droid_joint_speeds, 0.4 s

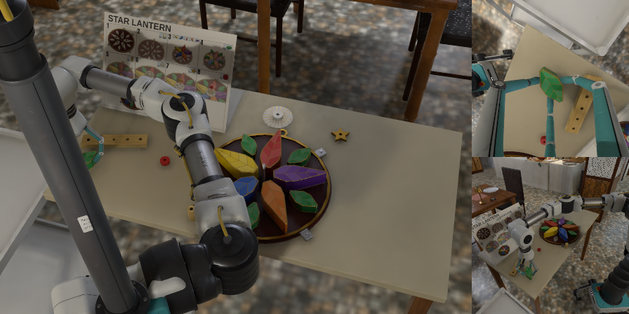R joints 93 9 -92 52 -91 86 -98, 673 34 50, 1 0 -100, 78 -63 1, 45, tips 0 -30 199, 26 15 199, -24 14 200. Torso joints 293. Base. Camera -441 -74 1304, 60 -19 -78, -34 -94 -4

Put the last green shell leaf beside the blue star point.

[0.01, 0.50, 0.01, 0.63, -0.01, 0.01, 1.92, 0.82, 0.000, 0.000, 0.000, 0.000, 0.000, 0.000, 0.002, 0.001, 0.000, 0.000, 0.000, 0.000, 0.000]
